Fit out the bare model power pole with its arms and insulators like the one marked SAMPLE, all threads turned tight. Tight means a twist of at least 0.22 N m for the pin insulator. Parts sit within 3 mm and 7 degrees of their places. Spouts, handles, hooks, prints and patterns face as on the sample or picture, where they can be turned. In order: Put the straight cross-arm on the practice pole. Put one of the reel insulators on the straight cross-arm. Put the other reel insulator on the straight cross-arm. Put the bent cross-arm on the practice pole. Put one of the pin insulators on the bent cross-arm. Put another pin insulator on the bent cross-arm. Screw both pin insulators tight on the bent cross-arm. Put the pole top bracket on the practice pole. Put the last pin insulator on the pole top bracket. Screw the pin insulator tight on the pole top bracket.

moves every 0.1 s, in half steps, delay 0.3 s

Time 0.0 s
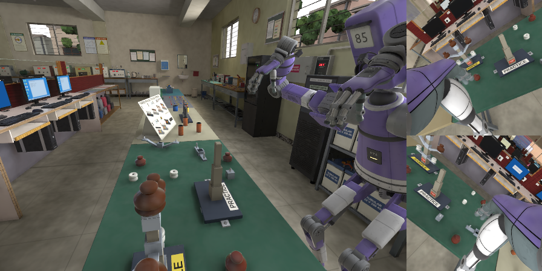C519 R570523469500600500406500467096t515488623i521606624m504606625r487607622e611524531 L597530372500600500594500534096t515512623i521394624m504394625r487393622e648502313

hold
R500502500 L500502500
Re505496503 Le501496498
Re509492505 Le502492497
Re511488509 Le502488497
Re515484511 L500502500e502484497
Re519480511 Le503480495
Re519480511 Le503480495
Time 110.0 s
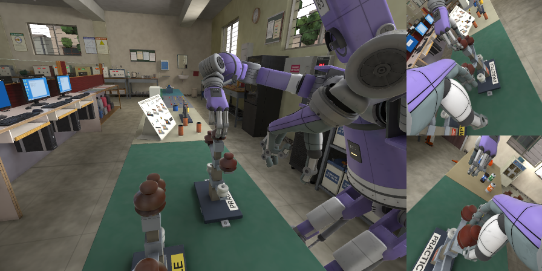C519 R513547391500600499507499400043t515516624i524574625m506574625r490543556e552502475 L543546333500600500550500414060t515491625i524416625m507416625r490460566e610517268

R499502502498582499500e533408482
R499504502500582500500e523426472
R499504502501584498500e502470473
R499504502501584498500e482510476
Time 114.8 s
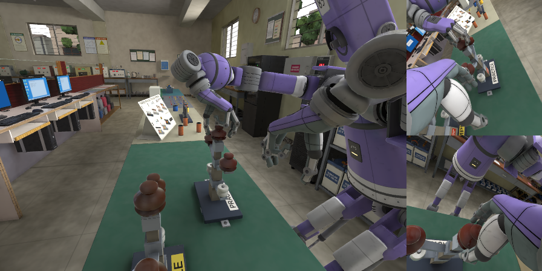C519 R514548392501600498598499479057t515511624i524582625m507583625r490540566e543509439 L544546333500600500550500414060t515491625i524416625m507416625r490460566e610516268

R500500500500506500500
R500502500500512500500t500505500i500495500m500495500
R500502500500526500500t500504500i500495500m500495500
R500500500500542500500t500499500i500495500m500495500
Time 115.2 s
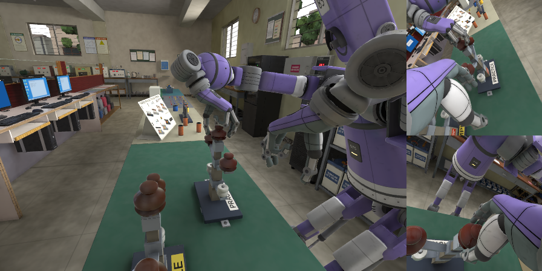C519 R513548392500600499598500478053t515513624i524581625m507581625r490540566e543509439 L544546333500600500550500414060t515491625i524416625m507416625r490460566e610516268

R500500500500570500500t500502500i499499500m499499500e503504578
R499500502500594500500t501509499i499497499m499497499r500500499
R499500502498606499500t502517497i499494499m499495498r500500497e522494614
R499500502498608499500t502518497i499492499m500493498
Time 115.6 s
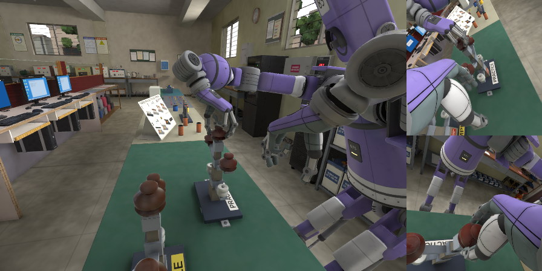C519 R513548391500600499592500460046t514515625i524576626m507576625r490540566e543510445 L544546333500600500550500414060t515491625i524416625m507416625r490460566e610516268

R500500500498608499500t502518497i499490499m500491498r500500497
R498500499498608499500r500500497e541468581 Le498500499
R498500499498600499500
R498500499498594499500r500501497e536434537
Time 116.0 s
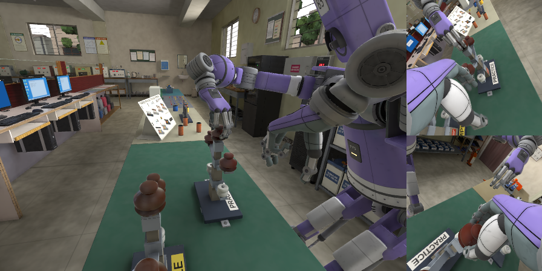C519 R513548392500600500542500409044t515518624i524576625m506576625r490540563e547509467 L543546333500600500550500414060t515491625i524416625m507416625r490460566e610517268

R498500499498588499500
R500500500498588499500r500501497
R500500500498588499500
R500502500500590500500e497470473
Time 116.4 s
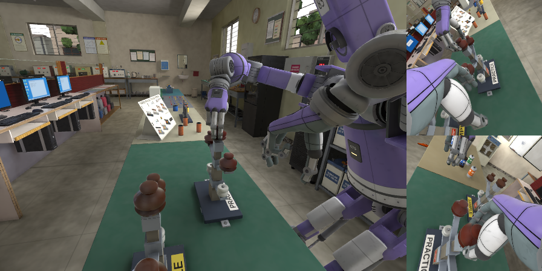C519 R513548392500600500469500405043t515517624i524575626m506575625r490541560e555499480 L544546333500600500550500414060t515491625i524416625m507416625r490460566e610517268

R498502499500594500500t501518497r500501498
R498502499498602499500
R497500501498606499500e484464417
R497500501501608498500
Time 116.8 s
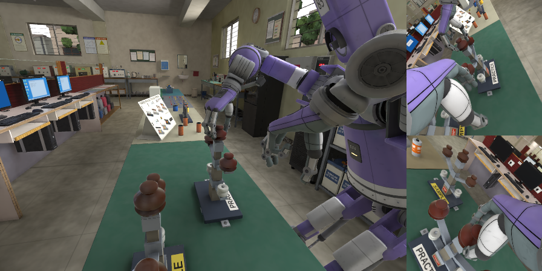C519 R513548392500600500418500442043t515517624i524575626m506575625r490542557e558488477 L544546333500600500550500414060t515491625i524416625m507416625r490460566e610517268

R497502501501608498500e487474395
R500502500501610498500e491480393
R500500500501608498500
R500502500501606498500e490510409
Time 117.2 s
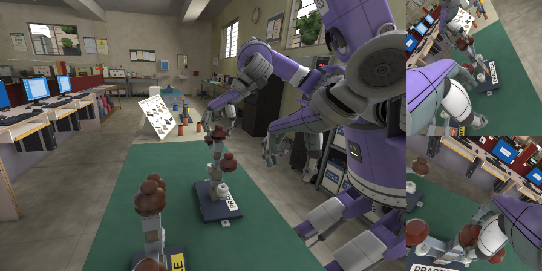C519 R513548392500600499401500514043t514517624i524574626m506575625r490543556e554482461 L544546333500600500550500414060t515491625i524416625m507416625r490460566e610517268

R500502500501598498500
R500500500501562498500t504519496r500501500
R500500500500524500500
hold
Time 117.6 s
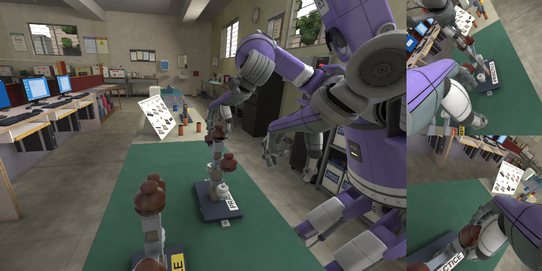C519 R513548392500600499441501581043t513517624i524574626m506575625r490543556e552480440 L544546333500600500550500414060t515491625i524416625m507416625r490460566e610517268

R500500500500500500500
Rt503514498i499494499m500494499
R498500499500498500500t501505500i500498500m500498500
R500500500500494500500t500499500i500501500m500501500
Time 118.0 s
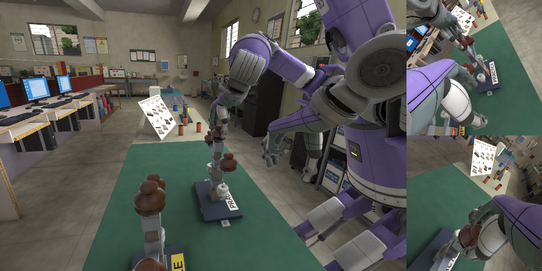C519 R513548392500600499466501594043t514517624i524574626m506575625r490543556e551482435 L544546333500600500550500414060t515491625i524416625m507416625r490460566e610517268

R500500500500480500500t500499500i500501500m500501500
R498502499500462500500t500499500i500502500m500502500
R498500499500432500500t500498500i500502500m500502500e509482549
R500500500500406500500t500495500i500507500m500506500r500499502e505494579
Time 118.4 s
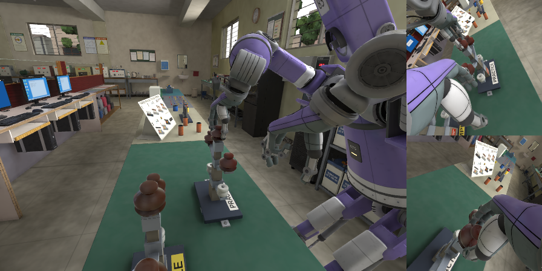C519 R513548392500600499462500593046t514515625i524575626m506576625r490544556e551482435 L544546333500600500550500414060t515491625i524416625m507416625r490460566e610517268

R501500503500396500500t500495500i500506500m500505500r500499505
R499500502497394501500t500498500r500499505
R500500500497392501500r500499505
R501500498500392500500r500499505
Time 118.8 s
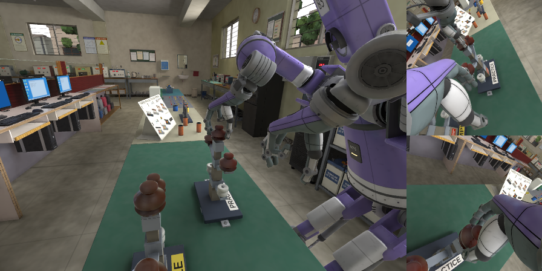C519 R513548392500600500419500559053t514512625i524580626m506580625r490543557e552480445 L544546333500600500550500414060t515491625i524416625m507416625r490460566e610517268

R500500500500392500500r500499504e519534592
R500502500499392502500r500499503
R500500500497402501500r500499502
R499500502498408499500
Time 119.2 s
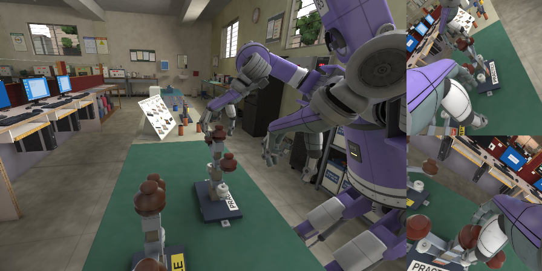C519 R513548391500600500402500482057t514511624i524583626m506582625r490541563e554485467 L544546333500600500550500414060t515491625i524416625m507416625r490460566e610517268

R497500501500410500500
R498500499500410500500e484566507
R498500499500408500500
R500502500500404500500
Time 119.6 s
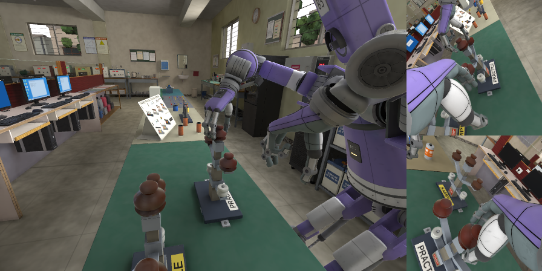C519 R513548392500600500437500422057t514511624i524583626m506582625r490540566e557494480 L544546333500600500550500414060t515491625i524416625m507416625r490460566e610517268

R500502500499396502500
R500502500499396502500e464526426
R500500500500392500500
R501500498501390503500e469498394
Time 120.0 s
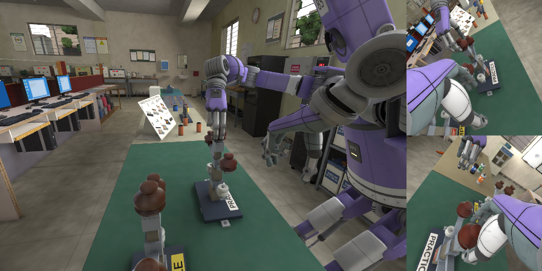C519 R513548392500600500502500400057t514511624i524583626m506582625r490540566e552507477 L543546333500600500550500414060t515491625i524416625m507416625r490460566e610517268

R501504498501392503500
R500498500502392504500e486486381
R500498500503404502500
R500498500503444502500
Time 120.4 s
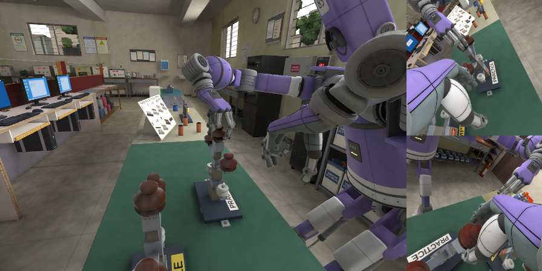C519 R513548392500600498572499431057t514511624i524583626m506582625r490540566e545512459 L543546333500600500550500414060t515491625i524416625m507416625r490460566e610516268

hold
hold
hold
R498500499502502501500t501504500i499497500m500496500
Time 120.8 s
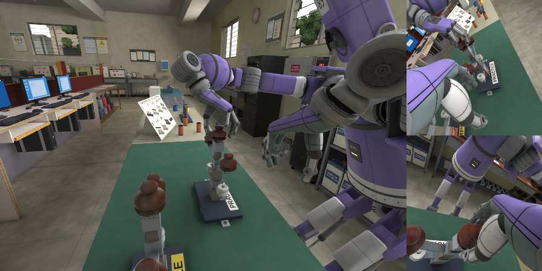C519 R514548391501600498598499479057t514511624i524583626m506582625r490540566e543510439 L543546332500600500550500414060t515491625i524416625m507416625r490460566e610517268

R498500499500504500500t501505500i499495500m500495500
R500500500500508500500m500495500
R500500500500512500500t500504500i500495500m500495500
R500500500500524500500t500504500i500494500m500495500e502496529
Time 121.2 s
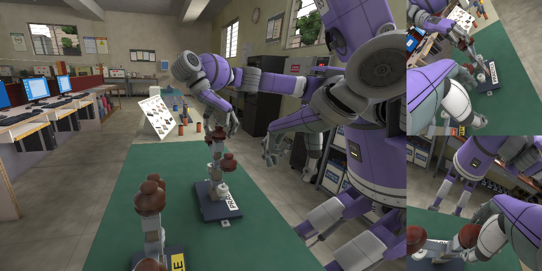C519 R513548392500600499598500479056t515511625i524582626m506582625r490540566e543510439 L543546333500600500550500414060t515491625i524416625m507416625r490460566e610517268

R500502500500542500500t500504500m500498500
R499502502500570500500i500498499
R499502502501594498500t501511499i500496499m500496499r500500498e512502602
R499500502499606497500t502517497i499493499m500492498r500500497
